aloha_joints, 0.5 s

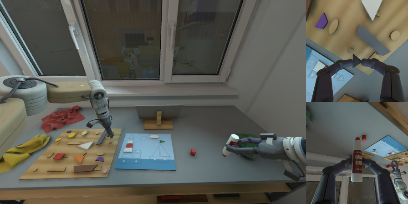R joints 113 65 -103 129 -48 -6 22, 440 -218 193, 50 48 -72, -68 73 1, 19, tips 0 -17 146, 0 18 146. L joints 106 38 -122 74 -70 16 1, 464 382 50, 0 0 -100, 58 81 0, 16, tips 0 17 130, 0 -16 131. Torso joints 415. Base. Head 14 31. Camera 117 22 547, 82 21 -53, 25 -97 0
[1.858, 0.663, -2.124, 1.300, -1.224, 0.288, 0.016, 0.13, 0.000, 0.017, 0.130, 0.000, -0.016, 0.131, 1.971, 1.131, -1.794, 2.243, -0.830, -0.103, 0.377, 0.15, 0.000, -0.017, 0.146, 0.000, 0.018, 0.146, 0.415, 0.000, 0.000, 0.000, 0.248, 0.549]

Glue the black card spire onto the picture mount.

[1.813, 0.297, -2.221, 1.062, -1.115, 0.443, -0.457, 0.01, 0.000, 0.014, 0.129, 0.000, -0.010, 0.128, 1.965, 1.133, -1.797, 2.244, -0.824, -0.108, 0.372, 0.03, 0.000, 0.004, 0.137, 0.000, -0.013, 0.130, 0.417, 0.000, 0.000, 0.000, 0.247, 0.549]
